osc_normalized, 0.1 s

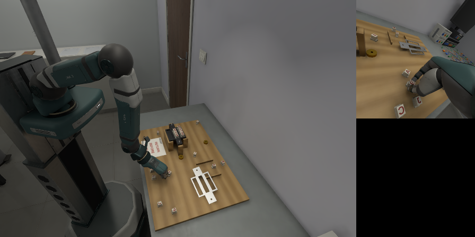R 485 0 40, 6 19 -98, 95 -31 0, 3, tips 15 33 125, 16 59 126, 7 43 74. Base. Camera 667 -475 773, -17 77 -61, 98 22 1

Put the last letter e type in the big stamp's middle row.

[0.000, 0.000, 0.000, 0.000, 0.000, 0.000, 0.97, 0.000, -0.013, -0.005, 0.000, 0.000, 0.000, 0.000, 0.000, 0.000, 0.000, 0.000, 0.000]
